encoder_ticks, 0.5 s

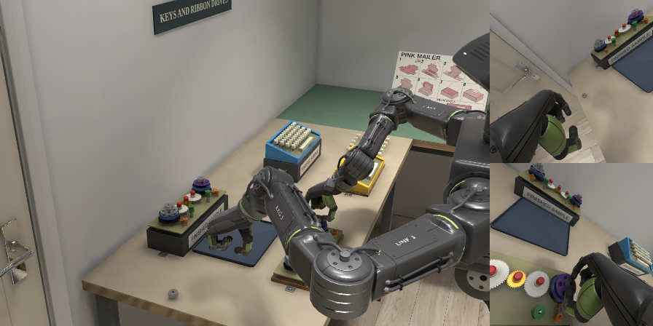R joints 89 42 -109 126 42 -85 110, 434 -159 889, -1 0 -100, 95 -32 -1, 10, tips 17 29 107, 19 63 108, 7 45 63, -10 43 56, -22 41 51. L joints 86 60 -82 112 60 -73 56, 517 256 1001, 0 -1 -100, -100 -2 0, 11, tips 17 -28 106, 18 -66 108, 6 -43 74, -10 -40 66, -21 -39 59. Torso joints 423. Base. Camera 66 1184 1687, 37 -83 -41, -91 -41 0
3060,2531,802,3476,2523,1081,3302,10,17,29,107,19,63,108,7,45,63,-10,43,56,-22,41,51,3027,2736,1114,3324,2731,1222,2686,11,17,-28,106,18,-66,108,6,-43,74,-10,-40,66,-21,-39,59,423,0,0,2048

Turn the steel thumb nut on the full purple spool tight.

3020,2430,859,3401,2629,882,3544,0,19,49,96,22,43,96,7,44,64,-10,42,56,-21,40,52,3027,2736,1115,3324,2732,1221,2686,12,17,-27,107,18,-66,108,6,-44,74,-10,-40,66,-21,-39,59,423,0,0,2048
